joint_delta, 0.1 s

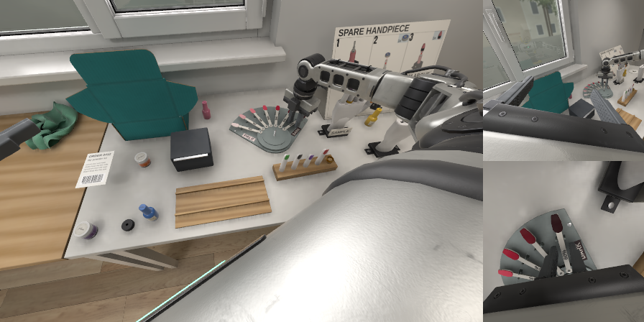R joints 36 63 -47 72 71 -77 87, 429 -484 24, 0 0 -100, -99 -11 0, 23. L joints 14 40 1 132 -94 52 -42, 423 129 380, 54 -84 -7, -79 -48 -38, 110. Torso joints 464. Base. Head -33 56. Camera 100 -38 525, 47 -30 -83, -54 -84 0

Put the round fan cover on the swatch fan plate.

R503508503511503491499500 L499500501500500500500500 B500500500 E500500
